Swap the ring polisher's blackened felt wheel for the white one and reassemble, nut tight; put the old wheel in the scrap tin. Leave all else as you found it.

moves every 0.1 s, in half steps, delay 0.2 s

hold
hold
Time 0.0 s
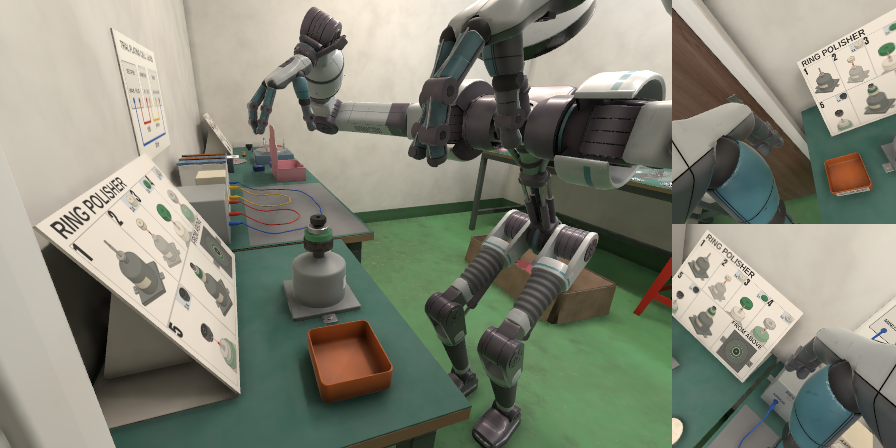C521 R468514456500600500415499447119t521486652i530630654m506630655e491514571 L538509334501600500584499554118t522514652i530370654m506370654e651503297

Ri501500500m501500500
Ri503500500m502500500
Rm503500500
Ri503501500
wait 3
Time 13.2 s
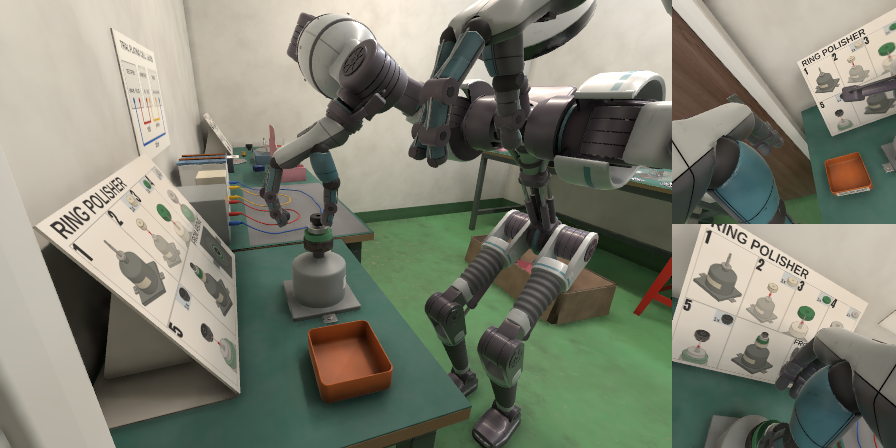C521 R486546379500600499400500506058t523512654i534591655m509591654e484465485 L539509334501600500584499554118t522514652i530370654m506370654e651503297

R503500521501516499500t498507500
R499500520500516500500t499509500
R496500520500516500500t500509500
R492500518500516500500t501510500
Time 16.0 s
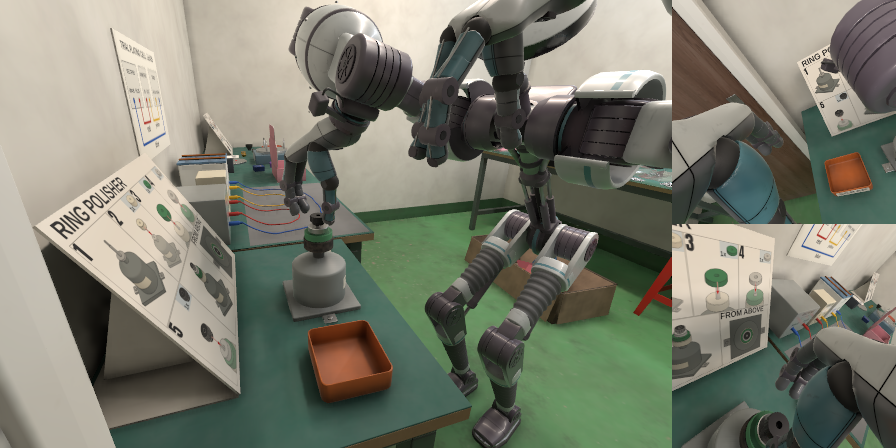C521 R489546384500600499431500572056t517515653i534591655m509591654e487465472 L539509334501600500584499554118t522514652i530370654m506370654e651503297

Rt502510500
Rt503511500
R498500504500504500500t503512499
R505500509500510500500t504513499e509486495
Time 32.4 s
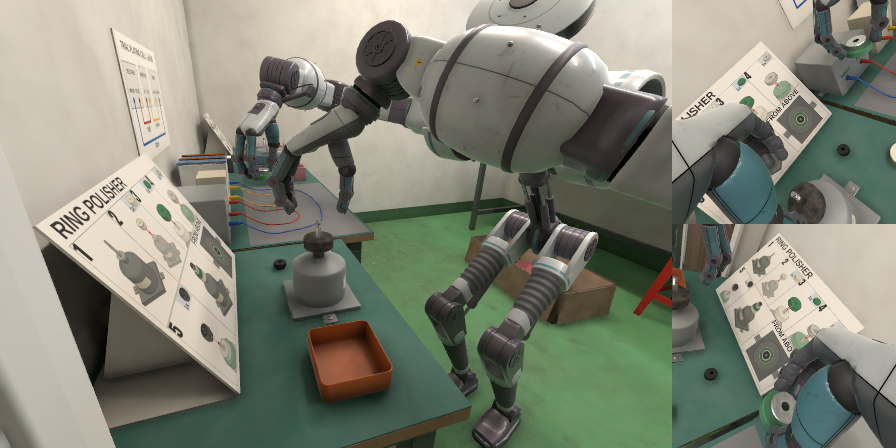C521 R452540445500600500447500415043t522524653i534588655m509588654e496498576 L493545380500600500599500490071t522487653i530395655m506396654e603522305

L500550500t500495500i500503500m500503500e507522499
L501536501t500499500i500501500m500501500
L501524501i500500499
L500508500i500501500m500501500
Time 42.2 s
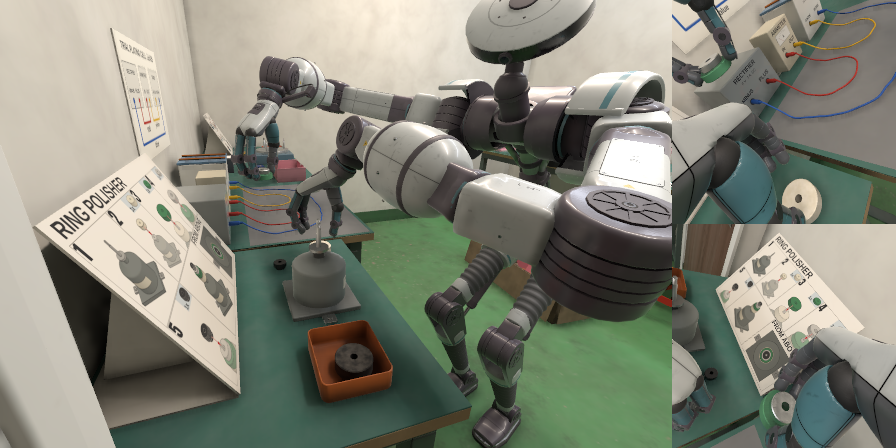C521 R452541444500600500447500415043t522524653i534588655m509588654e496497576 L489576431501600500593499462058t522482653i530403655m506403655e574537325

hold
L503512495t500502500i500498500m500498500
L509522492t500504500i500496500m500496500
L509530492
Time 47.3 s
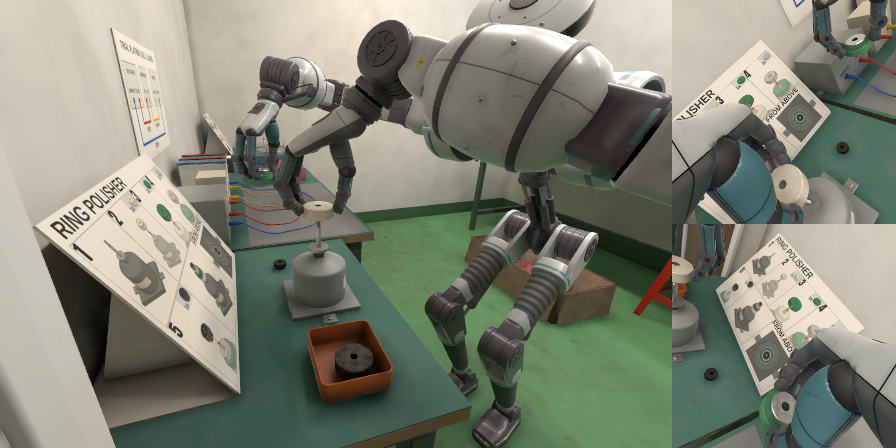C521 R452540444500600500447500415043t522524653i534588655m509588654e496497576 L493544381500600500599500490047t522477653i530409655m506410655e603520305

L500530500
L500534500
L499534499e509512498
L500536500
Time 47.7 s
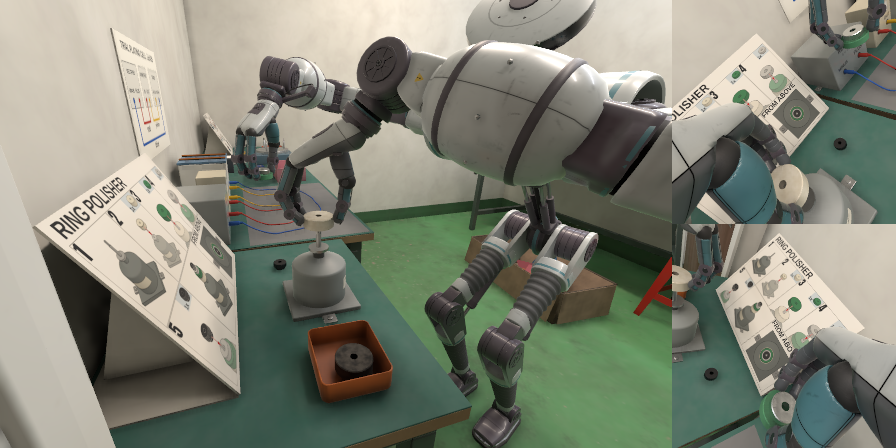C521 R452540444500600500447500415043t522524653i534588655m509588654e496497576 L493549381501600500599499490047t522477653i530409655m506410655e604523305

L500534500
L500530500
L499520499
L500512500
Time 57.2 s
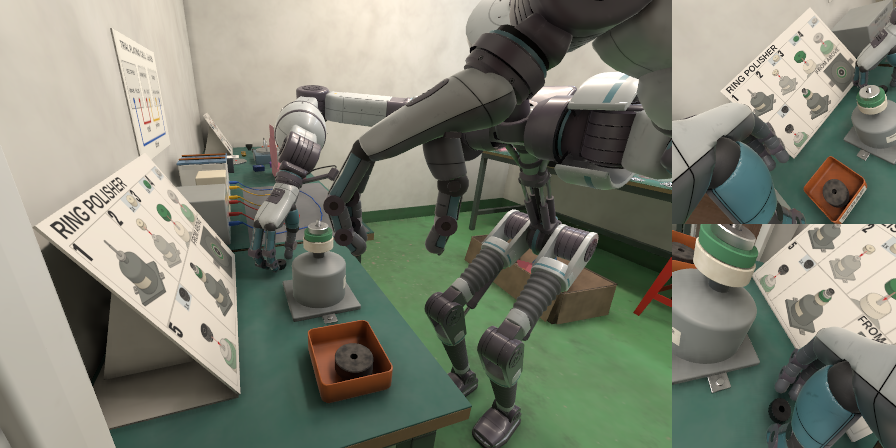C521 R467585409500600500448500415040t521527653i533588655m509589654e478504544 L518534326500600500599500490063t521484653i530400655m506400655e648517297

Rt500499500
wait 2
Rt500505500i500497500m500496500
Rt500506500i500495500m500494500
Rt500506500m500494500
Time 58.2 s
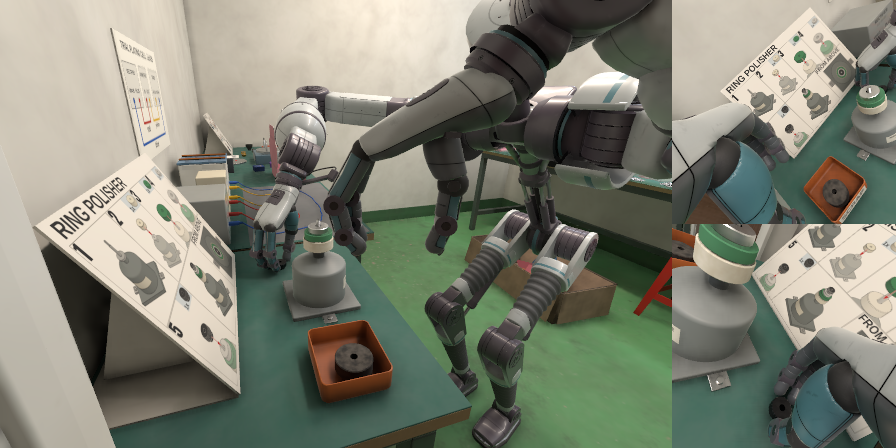C521 R467585410500600500448500415025t522535654i533581655m509580655e478504544 L518534326500600500599500490063t521484653i530400655m506400655e648517297

Rt500501499i500499499m500499499
Rt500507498i500498499m500497498
Rt501514497i499496499m500496498
Rt501516496i499494498m500494497
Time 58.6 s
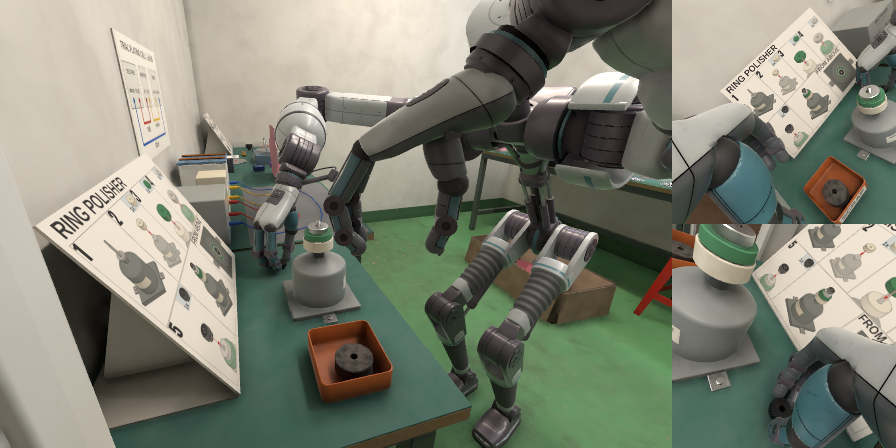C521 R467585410500600500448500415023t521535653i534579654m509577655e478504544 L518534326500600500599500490063t521484653i530400655m506400655e648517297

Ri499493498
R500486500m499492497
R500462500e503478500
R505434493500504500500e504466499 Le500498500
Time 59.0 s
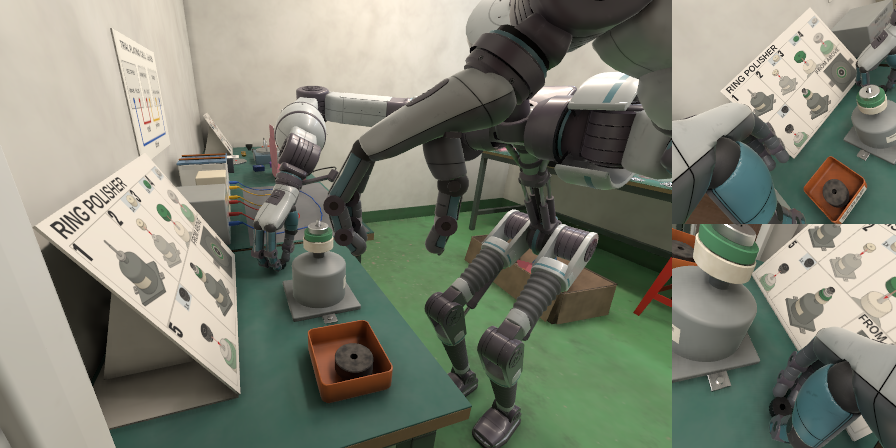C521 R467585410500600500448500415020t522537653i534579654m509577654e478504544 L518534326500600500599500490063t521484653i530400655m506400655e648517297

R512418487500512500500e502460490
R523406474500520500500e499452474
R533410465501528501500
R539408454501534501500
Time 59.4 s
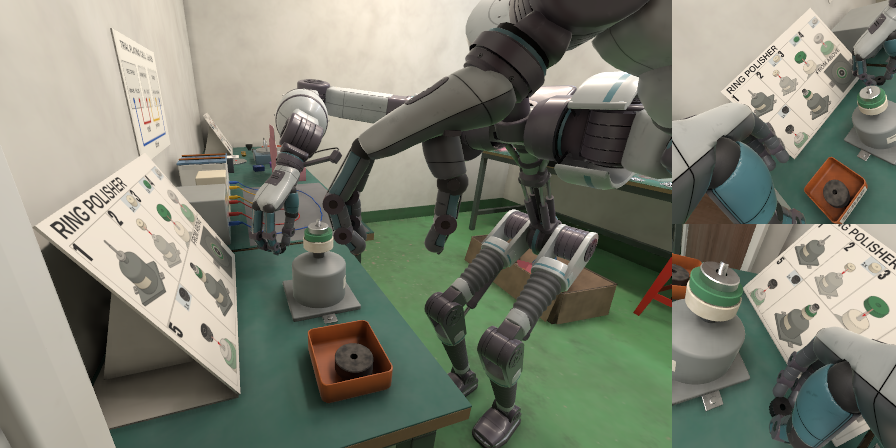C521 R468572408500600499443499418020t522537653i534579654m508577654e479499544 L518534326500600500599500490063t521484653i530400655m506400655e648517297

R540408451503538500500
R541408453501538499500e497434419
R541410453500538500500e503428417
R541420453501538501500
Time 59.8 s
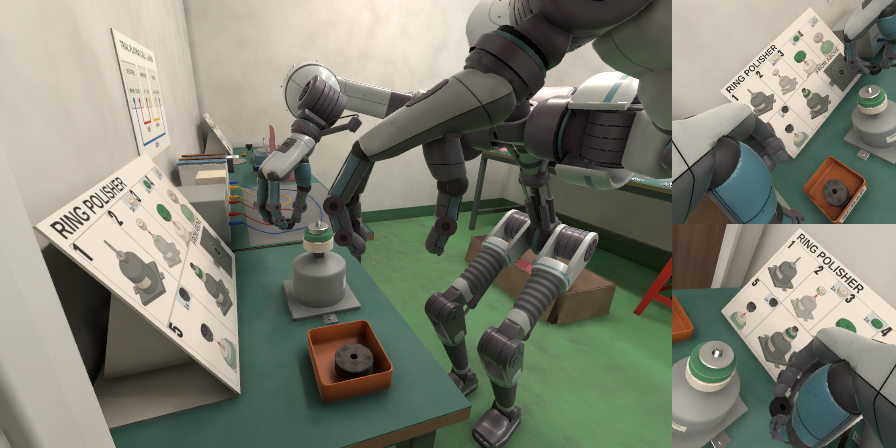C521 R477551398501600500423500436020t522537653i534579654m508577654e477485529 L518534326500600500599500490063t521484653i530400655m506400655e648517296

R541434453501538501500
R541456453501538501500
R541478453501538501500
R539496454501536501500
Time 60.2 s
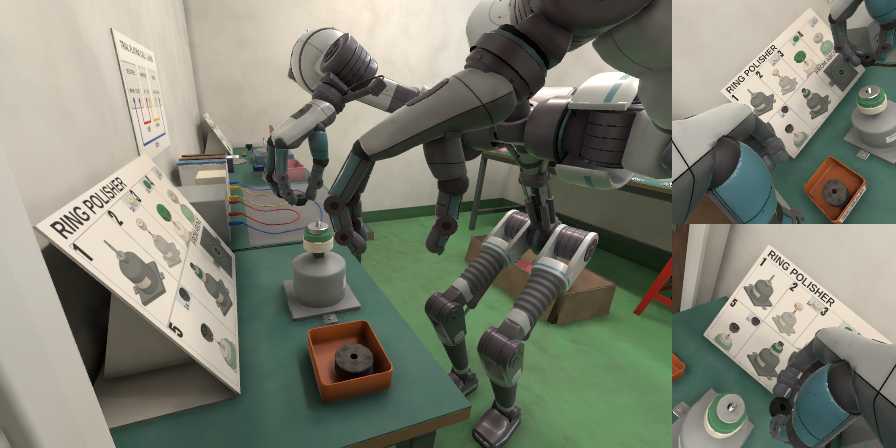C521 R485538389500600499409500458020t522537653i534579654m508577654e479474512 L518534326500600500599500490063t521484653i530400655m506400655e648517297

R535504458501532501500e514476407
R526508469501524501500e512480433
hold
hold
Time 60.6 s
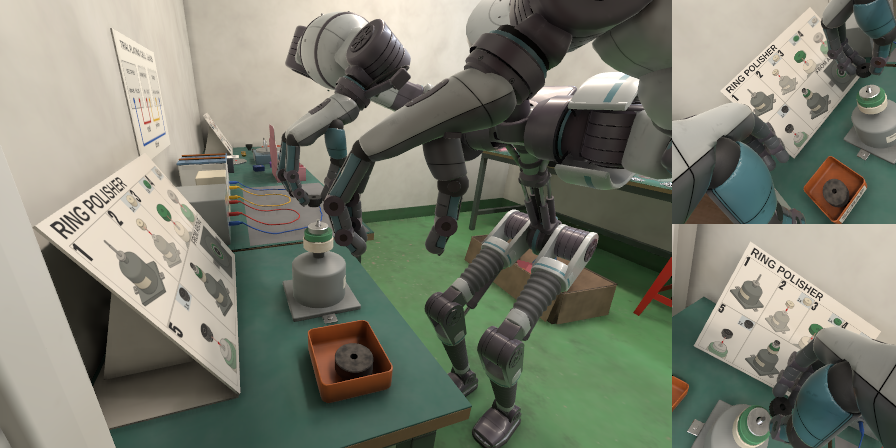C521 R491538381500600499403500478020t522537653i534579654m508577654e480470498 L518534326500600500599500490063t521484653i530400655m506400655e648517297

hold
hold
R501512501501500499500
R503524503
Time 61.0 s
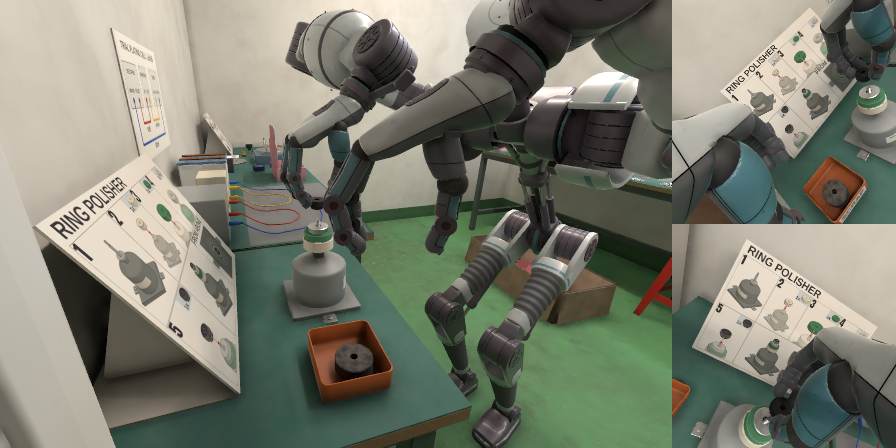C521 R492538381500600500402499480020t522537653i534579654m508577654e481468494 L518534326500600500599500490063t521484653i530400655m506400655e648517297

R501530504
R498524504
R500518503
R500512500
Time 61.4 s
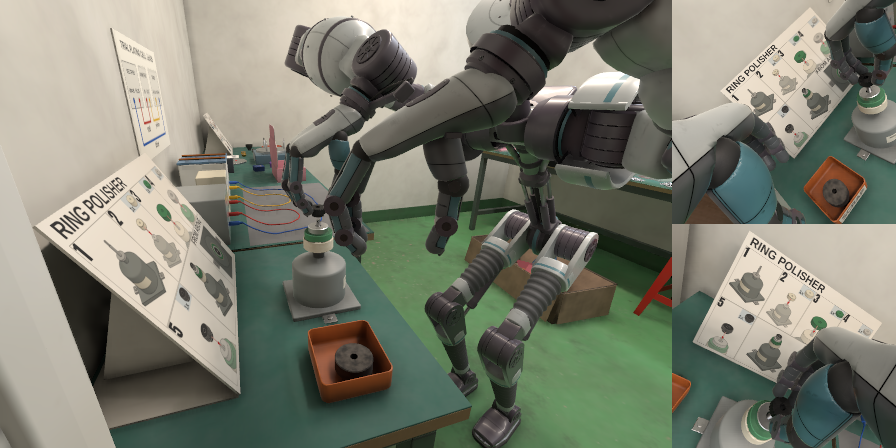C521 R492543381500600500402500480020t522537653i534579654m508577654e480471494 L518534326500600500599500490063t521484653i530400655m506400655e648517296

R501512499
R501514499500508500500
R500514497500544500500
R503512495500584500500e518490412
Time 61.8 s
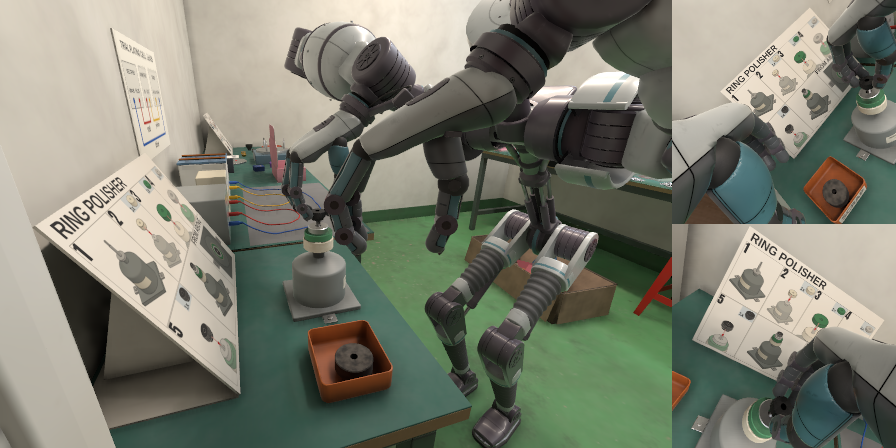C521 R492544382500600500402500482020t521538653i534579654m508577654e480472493 L519534327500600500599500490063t521484653i530400655m506400655e648517297

R505510490500606500500e529486388
R503506492503612500500e546460389
R502500496504616502500e558444394
R502496496503620503500e548466409
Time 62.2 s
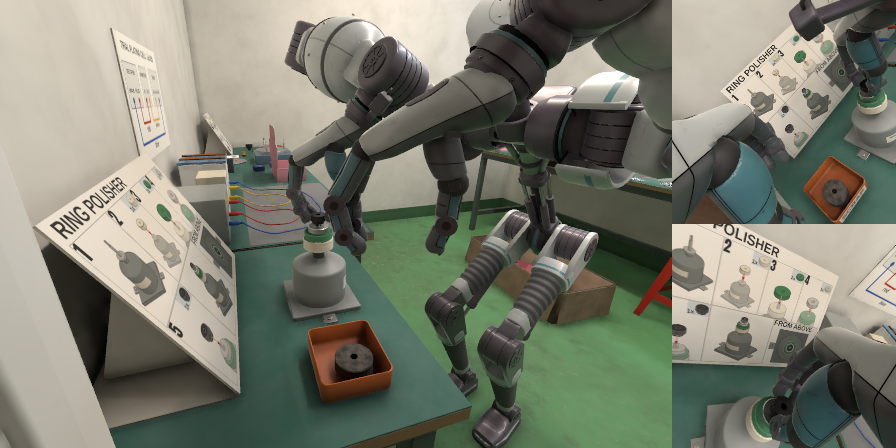C521 R493546381501600499407501536020t521537653i534579654m508577654e483470480 L518534326500600500599500490063t521484653i530400655m506400655e648517297

R500498494501620501500
R496500496501620499500e510524451
R496498496501620499500i498492498
R496498496503614500500
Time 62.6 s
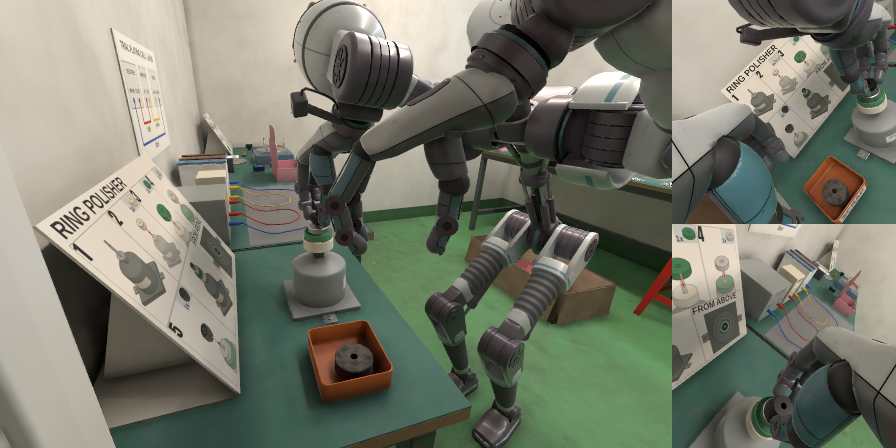C521 R493546380500600499463501593020t521538653i534579654m508577654e490465463 L519534326500600500599500490063t521484653i530400655m506400655e648517297

R497498497501580499500
R497498497500542500500
hold
R499498499500504500500
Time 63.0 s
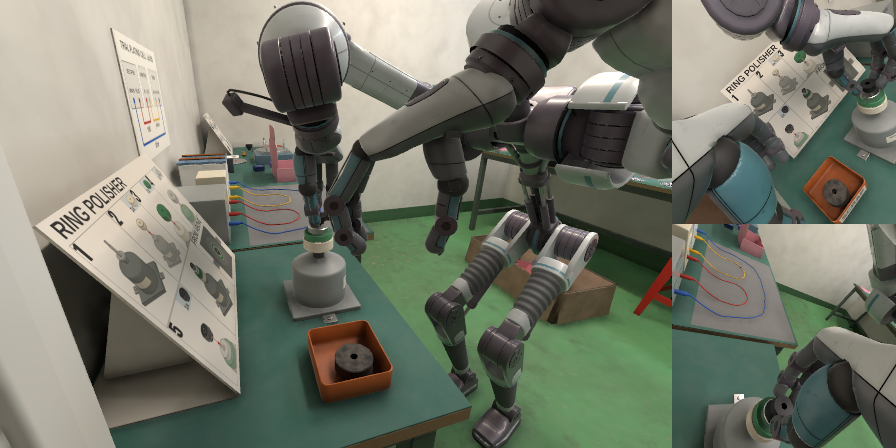C521 R492546380500600500527500596020t521538653i533579655m508577655e490470459 L518534326500600500599500490063t521484653i530400655m506400655e648517297

hold
hold
hold
R498498507499494499500t501506499i499496499m500496499e501490507
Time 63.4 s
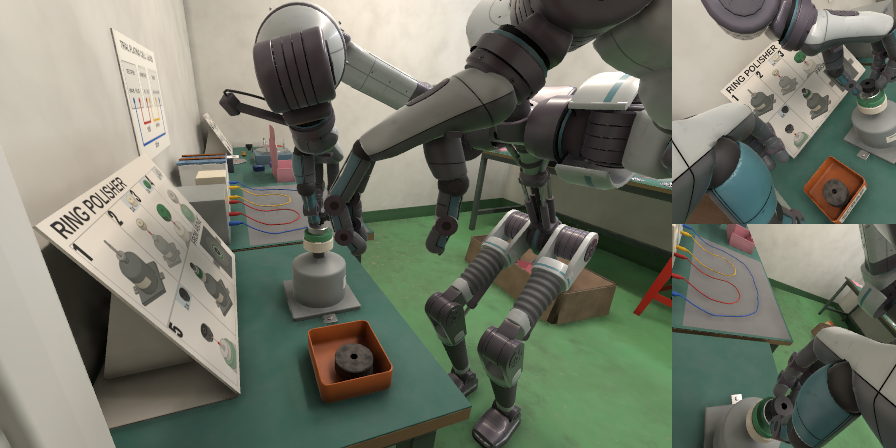C521 R492546380500600500531500595020t521538653i533579655m508577655e490470459 L518534326500600500599500490063t521484653i530400655m506400655e648517296

R496498517500488500500t500501500i500501500m500499500
R493498525500484500500t500500499m500501500
R488498532500484500500t501502499m500502500
R487498536500484500500t501505499i500502500m500503500
R489498536500484500500t502508499i500502500
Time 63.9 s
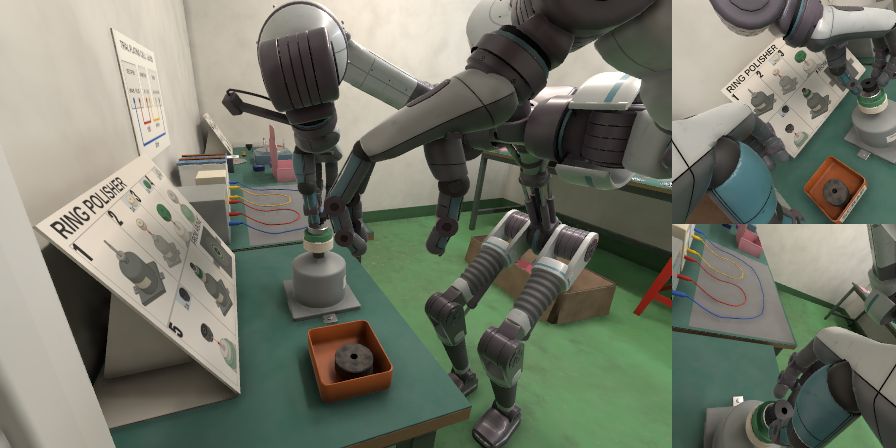C521 R492546383500600500523500597029t519529654i533579655m508577654e489469463 L519534326500600500599500490063t521484653i530400655m506400655e648517296

R497498535500484500500t501510498i500505500m500506500
R505498530501484499500t498508498i500508500m500509500
R511498525501482499500t495505498i500509500m501511500
R512500516500482500500t493500498
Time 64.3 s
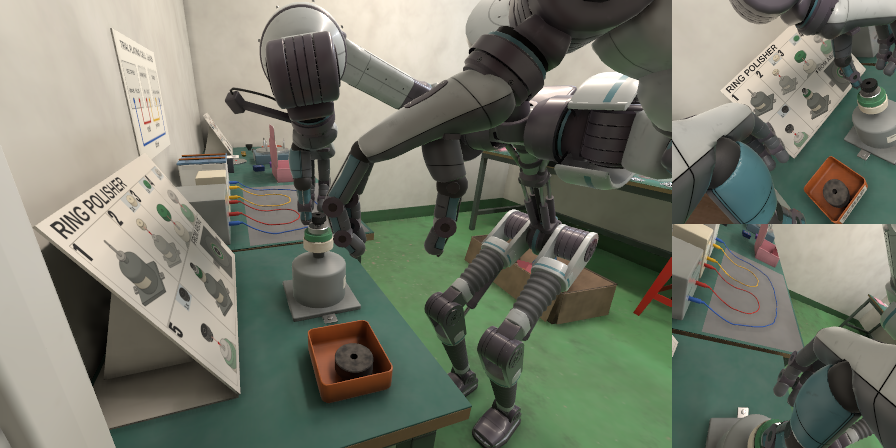C521 R489546389500600499513501599037t527525654i533583655m508582654e487467469 L518534326500600500599500490063t521484653i530400655m506400655e648517297

R515500511500482500500t490501498
R518500505501482499500t488500499
R521498500501480499500t487496500
R519500494500480500500t488492501
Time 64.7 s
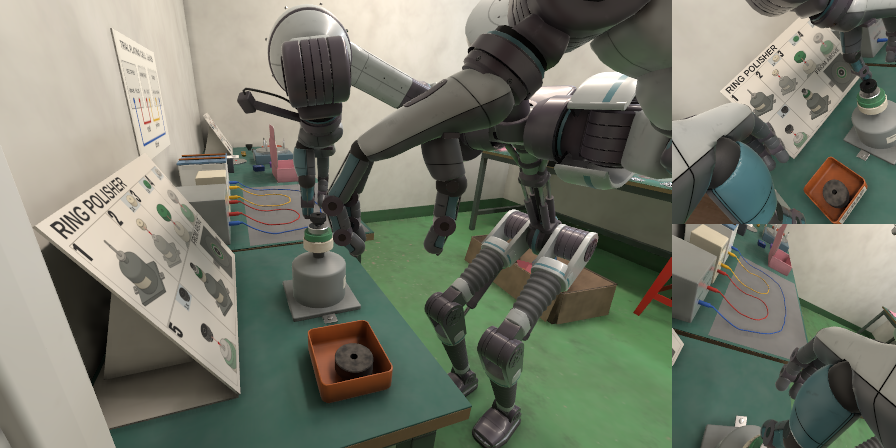C521 R490546392500600500504500600040t529530652i533591655m509591655e487467471 L518534326500600500599500490063t521484653i530400655m506400655e648517297

R516502488500482500500t490489501
R511502485500482500500t493486502e509490486
R508502482500482500500t497484502e514484482
R504502480500484500500t502485502e517480483
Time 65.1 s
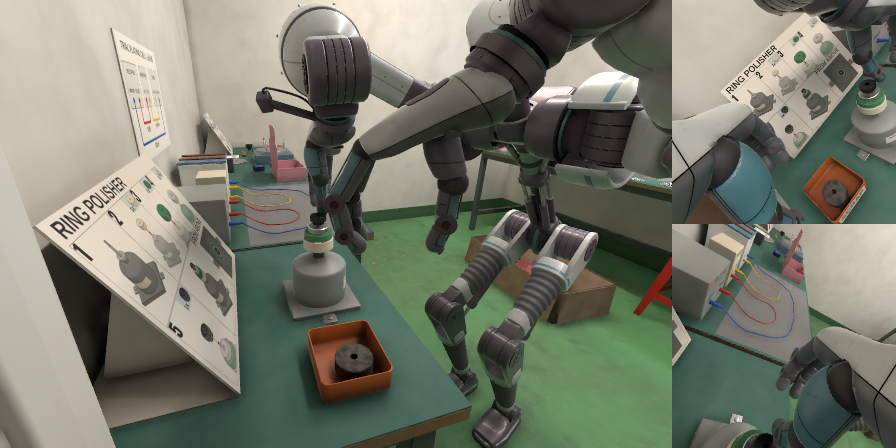C521 R493545392500600500492500600036t517535651i533591655m509591655e487466471 L519534327500600500599500490063t521484653i530400655m506400655e648517297

R498502480500484500500t505488502e518478481
R494502481500484500500t507493501e517480483
R491500484500484500500t508498501e512486487
R489500485500484500500t507502501
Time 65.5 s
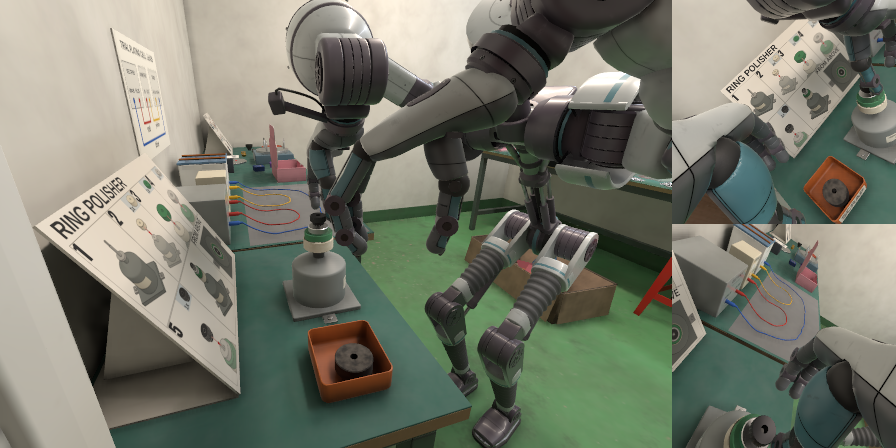C521 R494546388500600500479500598053t514517653i533591655m509591655e491461466 L519534326500600500599500490063t521484653i530400655m506400655e648517296

R485500489500484500500t506504501
R484500491500486500500t505506500
R481500493500486500500t503507500
R479500495499484501500t502509499
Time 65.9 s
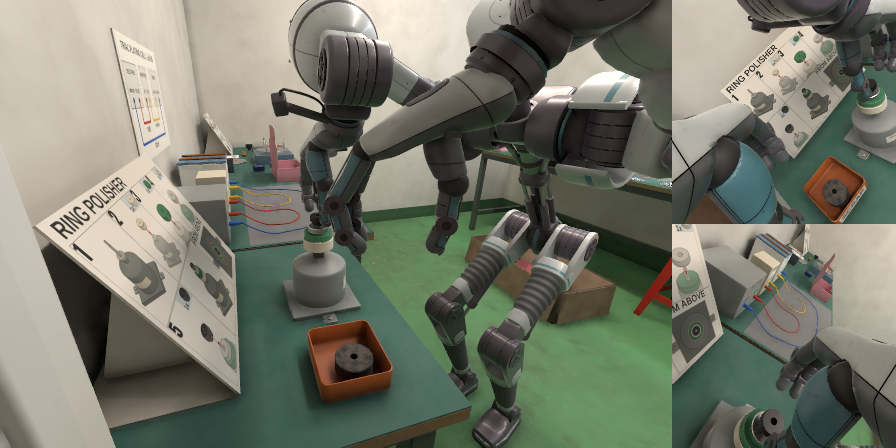C521 R492546385501600500468500595054t521516654i533591655m509591655e492461465 L519534326500600500599500490063t521484653i530400655m506400655e648517297

R479500500499484501500t502509499
R480500505499484501500t502510499
R480500510500486500500t501511499
R482500513500484500500t500512499
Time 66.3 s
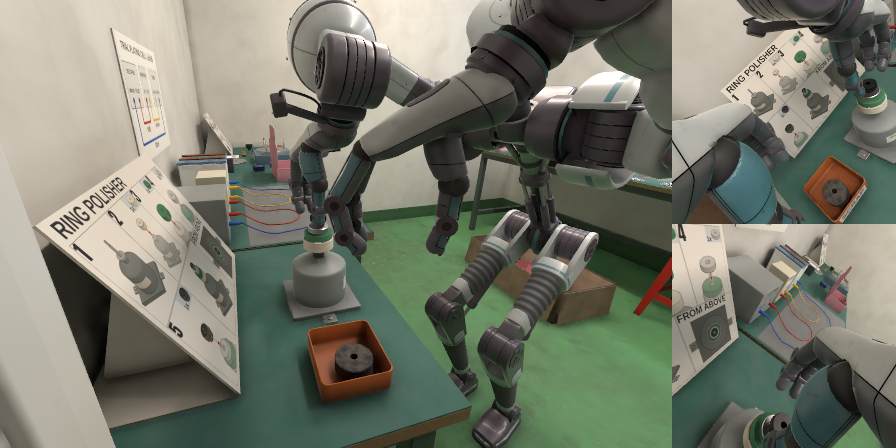C521 R488546384500600500459500591052t523518654i533591655m509591655e491462466 L519534326500600500599500490063t521484653i530400655m506400655e648517297

R486500515500484500500t498513498
R491500516500484500500t495512498
R498500518500484500500t493510498
R502500517500482500500t492505499
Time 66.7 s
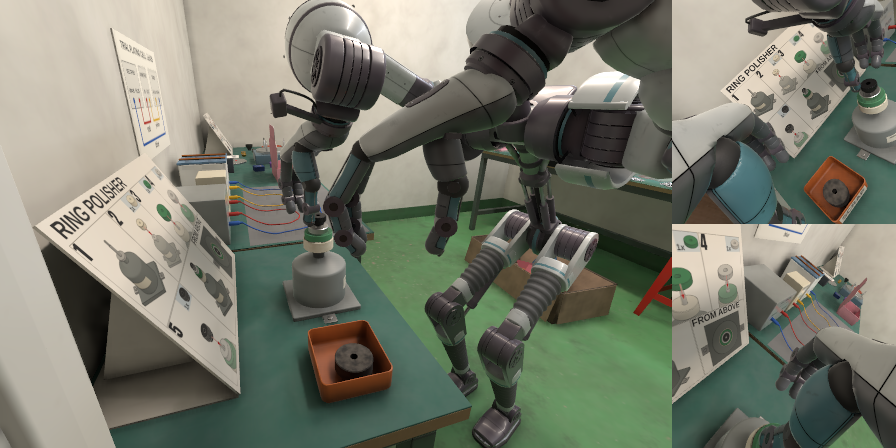C521 R484546386500600500448500586045t528526653i533591655m509591655e490461470 L518534326500600500599500490063t521484653i530400655m506400655e648517297

R506500516500482500500t490503499
R509498513500482500500t489498500
R514500509500482500500t491494501
R515502505500482500500t493491501e502490511
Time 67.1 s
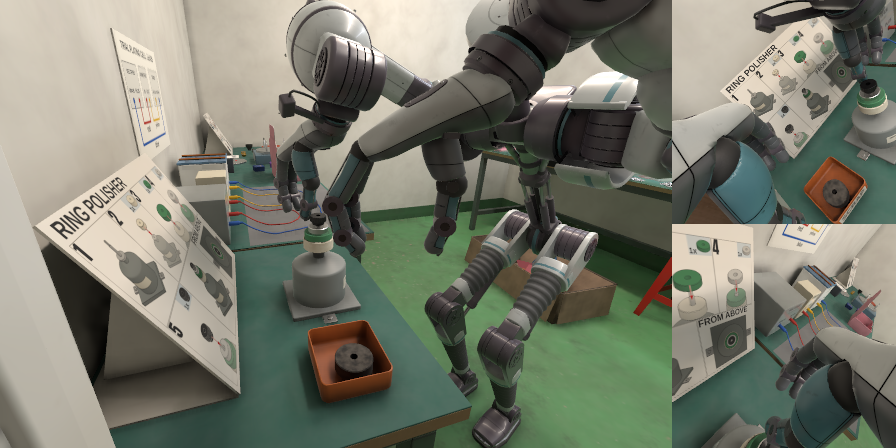C521 R484546389500600500441500580036t525535652i533591655m509591655e489461474 L518534326500600500599500490063t521484653i530400655m506400655e648517297

R517502501500484500500t495489502
R517502495500484500500t497487502
R516502491500484500500t500485502
R515502487500484500500t503484502
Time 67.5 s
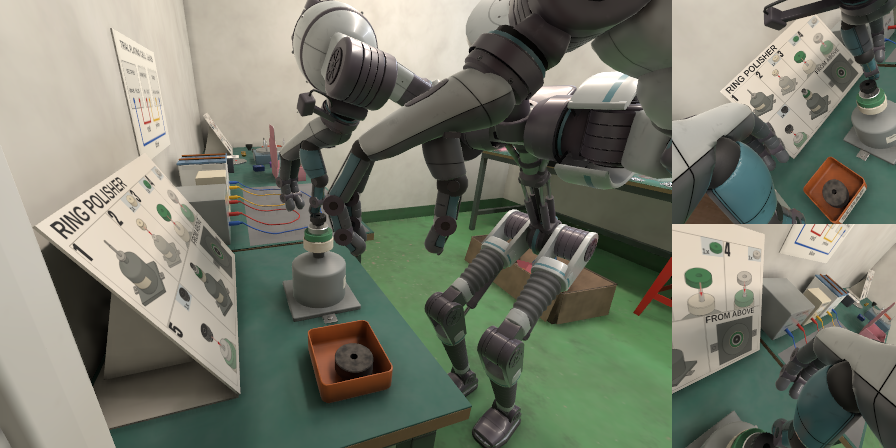C521 R486546390500600500431500572037t516534652i533591655m509591655e489459477 L518534326500600500599500490063t521484653i530400655m506400655e648517297

R511502482500484500500t505485502
R508502479500484500500t508488501
R505502479500484500500t510493501
R501502477500484500500t510498501
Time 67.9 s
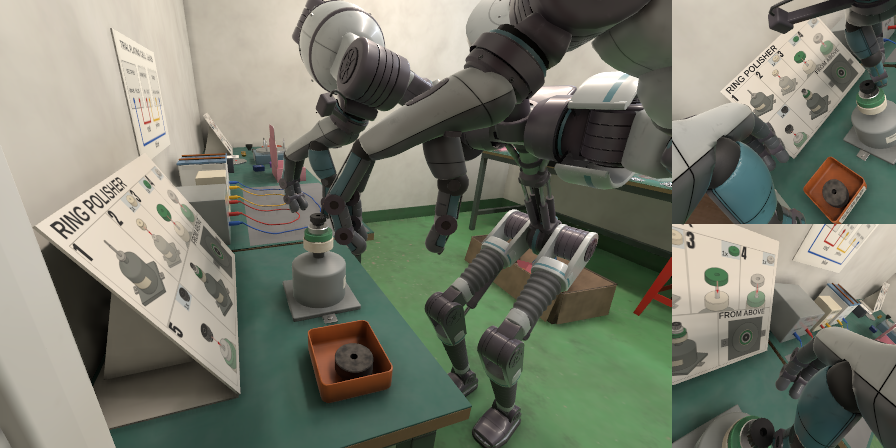C521 R488546388500600500423500564051t513520653i533591655m509591655e489459476 L519534326500600500599500490063t521484653i530400655m506400655e648517297

R497502479499486499500t508503500
R494500481499486499500t505506500e492516500
R488500484500484500500t503507500
R487500485499484501500t501508500
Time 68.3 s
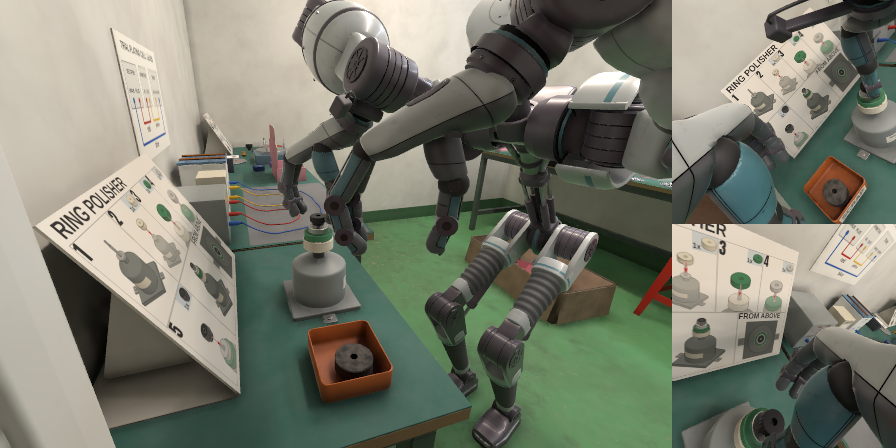C521 R489546384500600500416500555055t524515654i533591655m509591655e489460475 L519534326500600500599500490063t521484653i530400655m506400655e648517296

R484500488499484501500t500509499
R481500490499484501500t499510499
R480502496500484500500t498511499
R479502500499486499500t497512499
